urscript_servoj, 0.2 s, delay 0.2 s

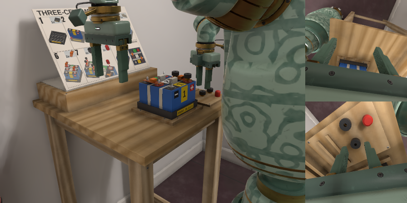R joints 101 43 -116 129 -127 84 -9, 350 -168 56, 1 0 -100, -95 31 -1, 36. L joints 130 61 -121 133 130 -95 5, 354 255 184, -1 0 -100, 100 0 -1, 80. Torso joints 338. Base. Camera -107 615 336, 63 -69 -36, -74 -67 -2
servoj([1.7709, 0.7556, -2.0164, 2.2596, -2.2083, 1.4639, -0.1491]) # right
rq_move(173) # right
servoj([2.2729, 1.0673, -2.1037, 2.3146, 2.2728, -1.6615, 0.0802]) # left
rq_move(70) # left
set_torso([0.338])
set_base([0.000, 0.000, 0.0000])

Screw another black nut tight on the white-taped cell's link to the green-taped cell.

servoj([1.7108, 0.7412, -2.0411, 2.2238, -2.2624, 1.4254, -0.1295]) # right
set_base([0.000, 0.000, -0.0001])
